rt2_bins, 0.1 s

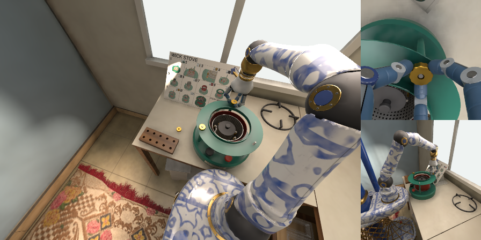R 546 66 1007, 0 0 -100, 5 -100 0, 23, tips 0 -20 146, 17 10 146, -17 10 147. Base. Camera 35 174 1514, 53 18 -83, 32 -95 -1

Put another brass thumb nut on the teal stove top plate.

0 128 128 129 128 128 131 240 128 123 131 134 131 131 122 132 132 128 128 128
